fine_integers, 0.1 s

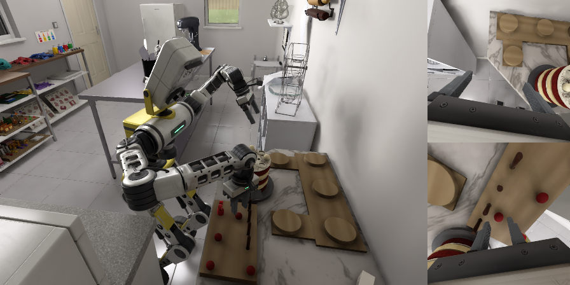R 458 -201 78, 0 0 -100, -50 -87 0, 36. L 374 261 198, 50 4 -87, 9 -100 0, 110. Base. Camera 602 -732 676, -35 77 -53, 91 41 0
45822,-20056,7765,-30346,8089,5,3634,37351,26063,19832,-30093,-1338,-8069,11000,0,0,0

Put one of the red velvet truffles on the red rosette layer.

45779,-20001,6963,-30360,8120,18,3634,37349,26059,19836,-30091,-1336,-8070,11000,1,-6,2
